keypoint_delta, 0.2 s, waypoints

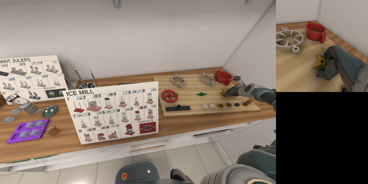R 671 547 464, -20 93 30, 80 -2 60, 15, tips 18 25 106, 17 67 108, 6 44 67, -10 41 60, -21 40 54. Base. Head -9 49. Camera 554, 0 75 66, 100 0 0

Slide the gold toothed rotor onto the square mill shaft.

R500501500512501509488501491t499503499i501495498m500500499r500501498l500501498 B500500500 E502499
